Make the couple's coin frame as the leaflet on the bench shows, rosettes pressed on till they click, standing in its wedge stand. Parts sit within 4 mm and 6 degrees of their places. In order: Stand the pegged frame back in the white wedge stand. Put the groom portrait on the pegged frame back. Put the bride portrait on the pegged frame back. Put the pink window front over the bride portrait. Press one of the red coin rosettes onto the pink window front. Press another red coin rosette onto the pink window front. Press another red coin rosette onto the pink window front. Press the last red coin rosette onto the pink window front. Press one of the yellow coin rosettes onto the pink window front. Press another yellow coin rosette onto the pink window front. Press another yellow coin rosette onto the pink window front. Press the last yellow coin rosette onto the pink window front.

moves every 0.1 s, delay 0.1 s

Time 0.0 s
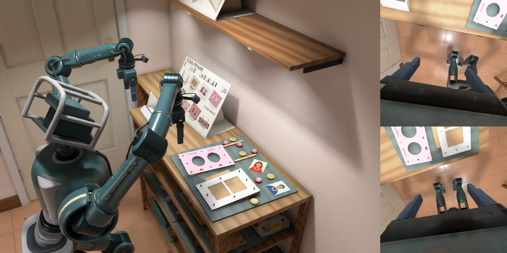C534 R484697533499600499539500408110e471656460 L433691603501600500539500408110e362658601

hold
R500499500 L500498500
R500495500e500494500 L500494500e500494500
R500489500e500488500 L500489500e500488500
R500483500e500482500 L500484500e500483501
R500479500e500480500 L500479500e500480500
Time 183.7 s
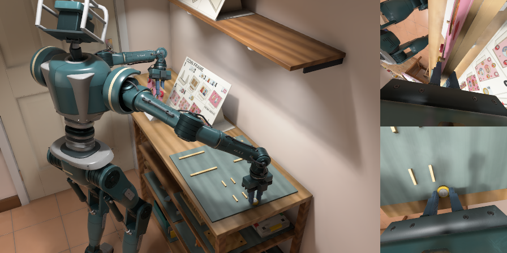C534 R563765514498600500589501546026e499672509 L458732678498582443585531541012e390684680

hold
R500500500500500500474
hold
R500501501
hold
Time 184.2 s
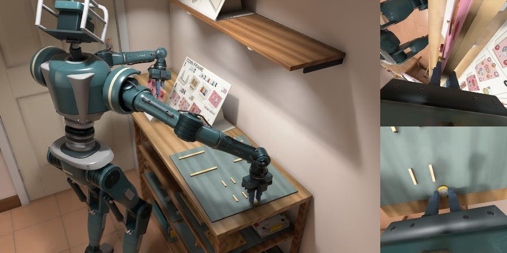C534 R563765514499600500589501546021e499672508 L458732678498582443585531541012e390684680

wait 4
R500494501 L499506500
R500487501 L499504500500499500510
R500475500e488499488 L499502500500499500508
R500467500e487498487 L500499500500500500531
R500471499e489499490
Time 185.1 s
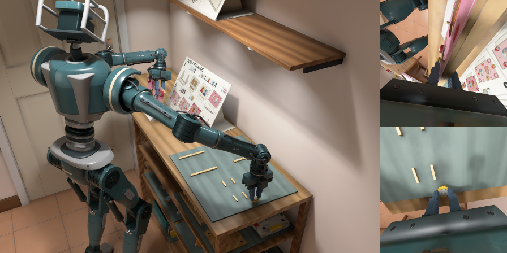C534 R563759515499600500589501546021e496671505 L457733679498582443585532542020e389685681

R500480499e496499495
R500490501
L500500500
hold
L500499500
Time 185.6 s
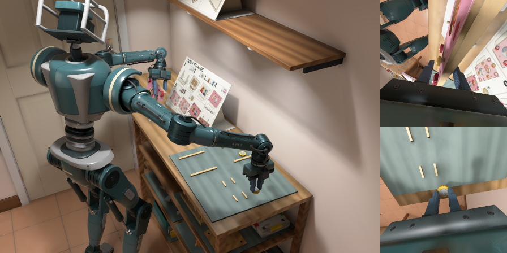C534 R563750514499600500589501546021e493671502 L458732679498582443585531542046e389685681

L500494504501500498500
L499486509502500496500
L498474517503500492500
L498466522504500490500
L498469519504500491500
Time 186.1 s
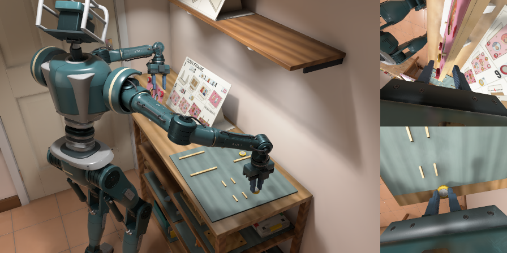C534 R563750514499600500589501546021e493671502 L457724684504584446588523543046e386682684

L499479513503500494500
L500490507
hold
hold
hold
hold
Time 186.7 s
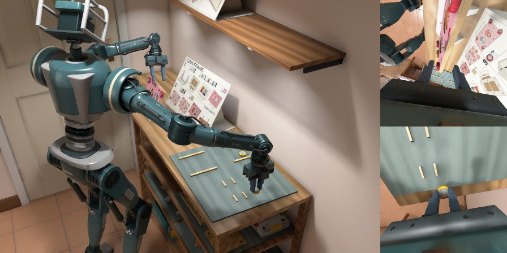C534 R563750514499600500589501546021e493671502 L457717688510585449589515543046e382678687

hold
R500500499
L499501499
hold
L500500500
hold
B500501500
B501504499
R499500500 B504510497
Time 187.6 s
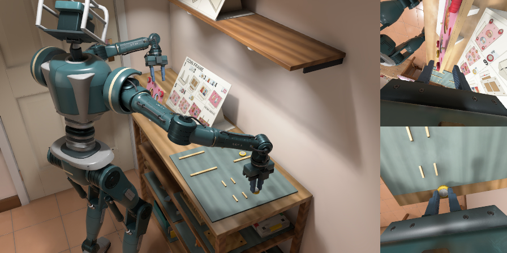C534 R563750514499600500589501546021e493671502 L456717688510585449589515543046e381679687

B507518495
B509525494
B510530493
B511533492
B512534492
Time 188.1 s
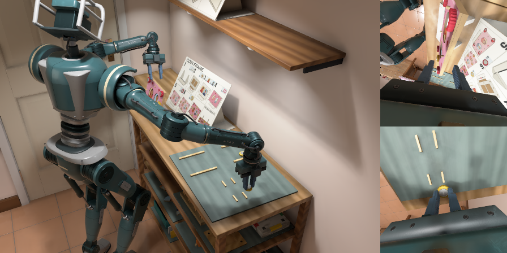C534 R555750519499600500589501545021e485671509 L452717695509586449590515542046e377678696

B512533492
B511531492
B509527493
B507521495
B505514497
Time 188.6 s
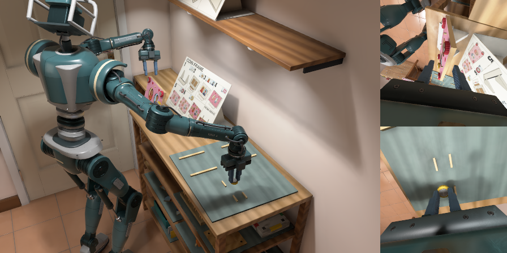C534 R542750529499600500591501542021e472671520 L444717707508585449591515539046e369678710

B502507498
hold
hold
hold
hold
